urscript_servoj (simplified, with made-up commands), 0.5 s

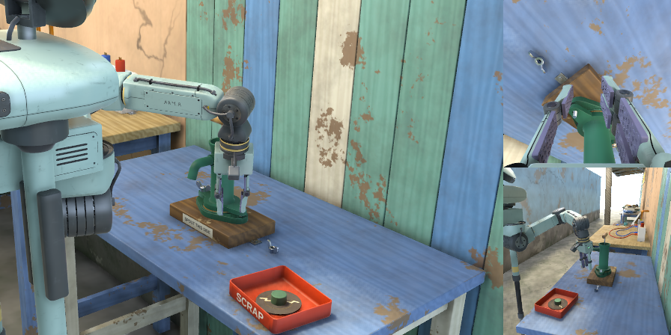R joints -69 108 80 124 -100 -91 -106, 637 62 117, 12 15 -98, -77 64 1, 38. Torso joints 601. Base. Camera -288 -1020 727, 63 70 -34, 75 -66 4
servoj([-1.2062, 1.8898, 1.3924, 2.1602, -1.7511, -1.5958, -1.8546])
rq_move(174)
set_torso([0.601])
set_base([0.000, 0.000, 0.0000])

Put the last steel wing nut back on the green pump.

servoj([-0.8769, 1.8853, 1.5804, 1.9079, -1.7245, -1.5885, -2.3216])
set_base([0.000, 0.000, -0.0005])
